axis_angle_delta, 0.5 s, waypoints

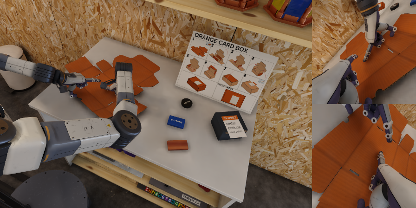R 557 -32 -2, -1 -39 -92, 7 92 -39, 72, tips 16 15 107, 21 161 61, 6 43 74, -10 40 66, -21 39 60. L 445 122 33, 10 0 -99, -99 9 -10, 69, tips 16 -10 110, 27 -143 97, 6 -44 74, -10 -40 66, -22 -39 59. Base. Camera 124 -576 823, 52 38 -77, 67 -74 8

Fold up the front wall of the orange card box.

right position: -0.5 -0.3 -1.1; rotation: -0.87 0.20 0.45 4.5; gripper: 6.9; thumb: 0.0 0.0 0.0; index: 0.8 -0.4 1.3; middle: 0.0 0.0 0.0; ring: 0.0 0.0 0.0; little: 0.1 0.0 -0.1
left position: 3.6 -0.1 2.7; rotation: -0.20 -0.89 0.40 0.4; gripper: 6.3; thumb: 0.0 -0.6 -0.2; middle: 0.0 0.0 0.0; ring: 0.0 0.0 0.0; little: 0.0 0.0 0.0
base: 0.0 0.0 0.0
